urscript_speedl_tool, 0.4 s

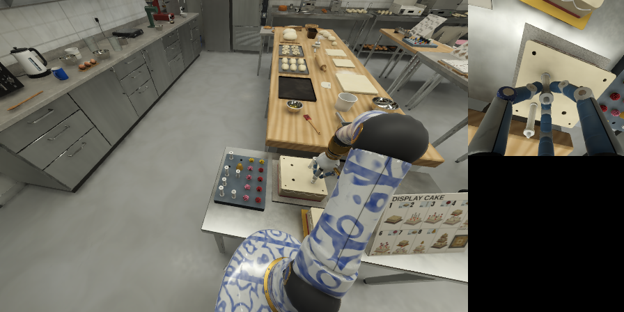R 399 642 428, 0 100 0, -95 -1 31, 15, tips 0 -15 146, 13 8 146, -14 8 146. Base. Camera 801, 0 76 65, 100 0 0

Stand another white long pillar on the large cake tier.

speedl(in_tool([0.000, 0.007, -0.069, 0.00, 0.00, 0.00]), a=5)
rq_move(187)
set_thumb([0.000, -0.034, 0.001])
set_index([0.028, 0.017, 0.001])
set_middle([-0.028, 0.015, 0.001])
set_base([0.000, 0.000, 0.000])
